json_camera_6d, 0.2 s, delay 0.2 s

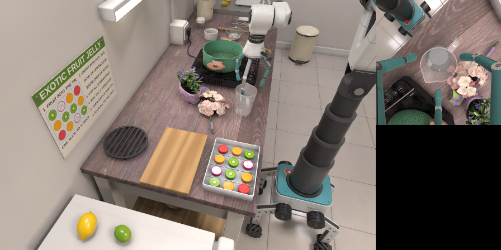R 255 -172 1134, 0 72 70, -100 4 -3, 104, tips 0 -59 200, 50 29 200, -50 29 199. Base. Camera 808, 0 -72 -69
{"arm": {"position": [0.255, -0.172, 1.134], "rotation": [0.052, 0.697, -0.716, -0.999, 0.038, -0.035], "gripper": 0.104, "thumb": [0.000, -0.059, 0.200], "index": [0.050, 0.029, 0.200], "middle": [-0.050, 0.029, 0.199]}, "base": [0.000, 0.000, 0.000]}

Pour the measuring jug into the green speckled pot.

{"arm": {"position": [0.254, -0.131, 1.173], "rotation": [0.052, 0.697, -0.715, -0.999, 0.039, -0.034], "gripper": 0.104, "thumb": [0.000, -0.058, 0.200], "index": [0.051, 0.029, 0.200], "middle": [-0.051, 0.029, 0.199]}, "base": [0.000, 0.000, 0.000]}
